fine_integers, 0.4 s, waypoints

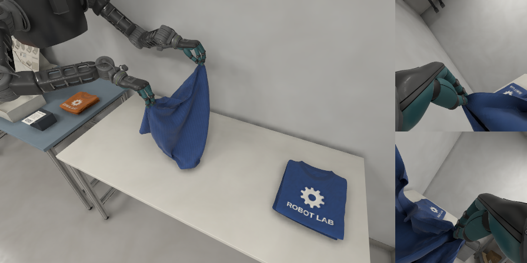R 687 -159 1206, 48 1 -87, 87 1 48, 0, tips 17 40 125, 22 52 126, 8 51 126, -12 47 121. L 775 135 1272, 62 -1 -78, -78 -1 -62, 0, tips 16 -44 124, 22 -53 126, 4 -46 124, -13 -47 122. Base. Camera 1195 -740 1745, -33 65 -69, 90 44 0
68743,-15854,120647,19313,19468,5057,0,1736,3951,12531,2190,5159,12607,843,5134,12611,-1245,4699,12120,77509,13487,127211,-18410,18367,-6493,0,1621,-4367,12428,2210,-5275,12641,383,-4607,12354,-1253,-4725,12194,0,0,0

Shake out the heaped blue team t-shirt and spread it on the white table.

74026,-19361,127859,18629,18772,6056,0,2030,7945,10324,1760,2583,11312,550,3880,11917,-1242,4735,12114,77710,13524,131115,-18272,18237,-6663,0,2012,-8028,10295,1823,-2631,11347,500,-3924,11931,-1251,-4743,12188,-16,1,6
